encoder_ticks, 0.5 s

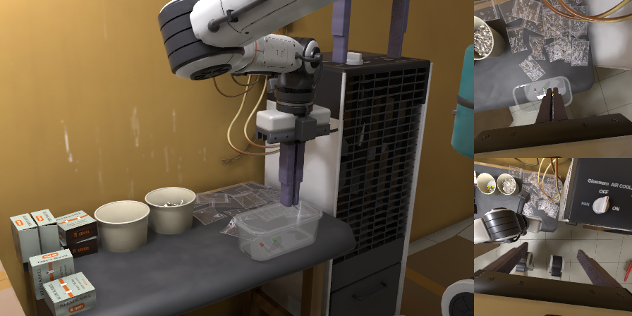R joints 95 24 -81 104 -83 99 -99, 406 -63 343, 0 0 -100, 0 -100 0, 128. L joints 64 19 -88 84 -114 82 62, 455 59 83, 1 1 -100, -8 -100 -1, 4. Torso joints 98. Camera -177 616 441, 78 -54 -32, -57 -82 1
3129,2327,1123,3235,1105,3177,919,128,2780,2261,1047,3006,750,2978,2755,4,98

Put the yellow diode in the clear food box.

3129,2327,1123,3235,1105,3177,919,128,2749,2248,1031,2958,727,2935,2734,0,98
